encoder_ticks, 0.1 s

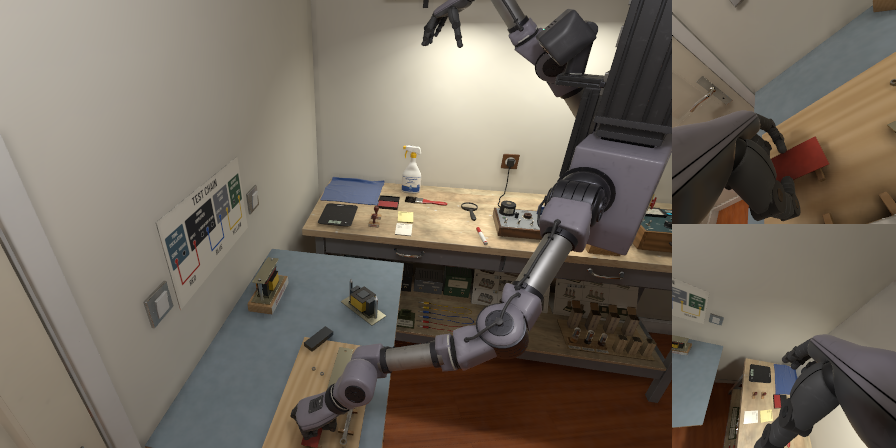R joints 137 -21 7 4 -106 21, 555 -37 1726, 0 0 -100, 100 0 0, 96, tips 15 -12 123, 26 105 124, 5 106 125, -16 106 122, -40 102 103. L joints -5 58 56 56 -32 13, 348 788 939, 0 1 -100, -79 -61 0, 19, tips 15 -23 108, 23 -69 110, 5 -45 64, -12 -42 57, -27 -39 52. Torso joints 773. Base. Camera -95 1183 1857, 58 -64 -50, -75 -67 -2
3606,1815,2124,2089,843,2290,96,15,-12,123,26,105,124,5,106,125,-16,106,122,-40,102,103,1990,2706,2689,2690,1686,2195,19,15,-23,108,23,-69,110,5,-45,64,-12,-42,57,-27,-39,52,773,0,0,2048

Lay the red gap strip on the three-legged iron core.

3606,1814,2124,2089,842,2290,96,15,-12,123,26,105,124,5,106,125,-16,106,122,-40,102,103,1987,2710,2693,2695,1685,2197,4,16,-26,107,23,-65,108,5,-45,64,-12,-43,57,-27,-39,53,773,0,0,2048
